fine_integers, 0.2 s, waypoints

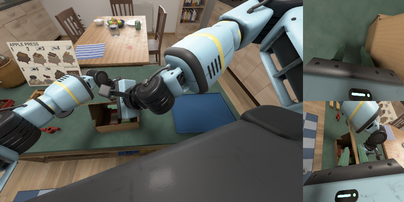R 439 46 276, 55 62 -56, 79 -16 60, 27. L 615 15 74, 5 -38 -93, -95 25 -15, 45. Base. Head -19 54. Camera 185 -24 576, 56 -19 -81, -32 -95 0
43870,4576,27591,-18811,-20199,-14662,2668,61479,1529,7394,17415,-23307,5007,4490,0,0,0,-3306,9411

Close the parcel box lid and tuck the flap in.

45434,6221,26082,-19087,-19893,-14336,2668,61521,1550,7358,17411,-23253,4848,4490,22,40,3,-3283,9406
